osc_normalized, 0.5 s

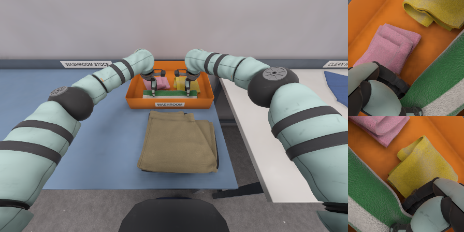R 675 -75 845, -38 0 -93, 93 1 -38, 16, tips 13 24 104, 18 52 106, 3 53 105. L 673 108 847, -37 -1 -93, -93 0 37, 15, tips 13 -24 105, 17 -52 105, 4 -52 105. Base. Head 0 40. Camera 191 0 1280, 60 0 -80, 0 -100 0

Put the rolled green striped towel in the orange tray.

[0.010, 0.000, 0.005, -0.001, -0.060, 0.001, 0.05, -0.005, -0.096, 0.000, 0.001, 0.103, 0.003, 0.000, 0.099, 0.002, 0.008, 0.000, 0.001, 0.000, -0.053, 0.000, 0.04, 0.003, 0.096, 0.003, 0.003, -0.100, 0.001, 0.000, -0.106, 0.003, 0.000, 0.000, 0.000, 0.000, 0.000]
